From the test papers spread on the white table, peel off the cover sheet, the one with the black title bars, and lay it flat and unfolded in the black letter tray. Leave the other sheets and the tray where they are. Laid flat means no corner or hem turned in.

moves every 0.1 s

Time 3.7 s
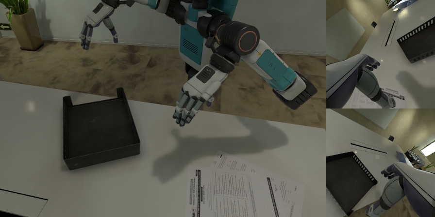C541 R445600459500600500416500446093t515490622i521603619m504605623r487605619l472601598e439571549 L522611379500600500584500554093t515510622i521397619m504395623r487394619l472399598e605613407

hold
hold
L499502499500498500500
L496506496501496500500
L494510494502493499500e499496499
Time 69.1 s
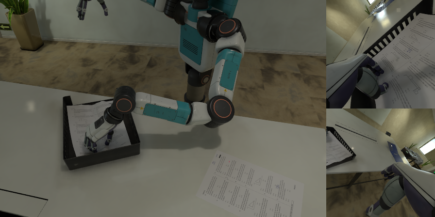C541 R424600529500600500416500446093t515490622i521603619m504605623r487605619l472601598e448589617 L446668398502600500595498530033t516475621i521429623m504426624r488428620l472426608e548640410

L501469501t499512501i500489500m500492499r500489500l500490498
L500461501t500512500i500489500m500492499r500489500l500490498
L500454500t500511500i500489500m500491500r500489500l500491497
L500453500t500511500i500489499m500490500r500489500l500492497
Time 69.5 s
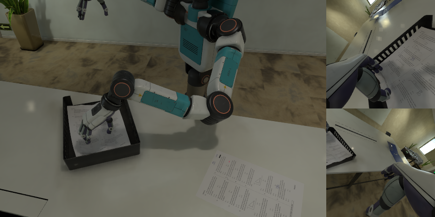C541 R424600529500600500416500446093t515490622i521603619m504605623r487605619l472601598e448589617 L446652398502600500595498530060t515490622i521415623m504415623r488414620l472414605e545633408

L500457501t500511500i500490498m500489500r500489500l500492497
L500464500t500511500i500490498m500489500r500491500l500492497
L501470500t500511500i500490497m500489500r500492500l500492496
L501480500t500510500i500491498m500491500r500490500l500492496
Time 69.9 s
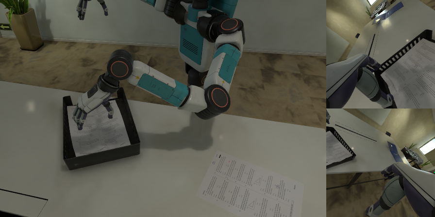C541 R424600529500600500416500446093t515490622i521603619m504605623r487605619l472601598e448589617 L446638398502600500595498530083t515502622i521404621m504403623r487403620l472405602e541626407

L500491500
Ll499497498
hold
hold
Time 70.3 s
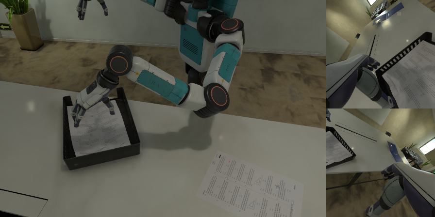C541 R424600529500600500416500446093t515490622i521603619m504605623r487605619l472601598e448589617 L446634398502600500595498530093t515510622i521397619m504396623r487394620l472398598e540625407

hold
hold
hold
hold
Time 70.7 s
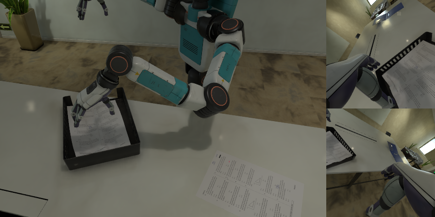C541 R424600529500600500416500446093t515490622i521603619m504605623r487605619l472601598e448589617 L446634398502600500595498530093t515510622i521397619m504396623r487394620l471398598e540625407

hold
hold
hold
hold
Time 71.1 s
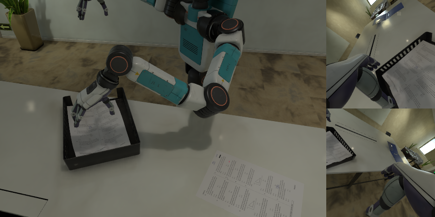C541 R424600529500600500416500446093t515490622i521603619m504605623r487605619l472601598e448589617 L446634398502600500595498530093t515510622i521397619m504396623r487394620l471398598e540625407

done
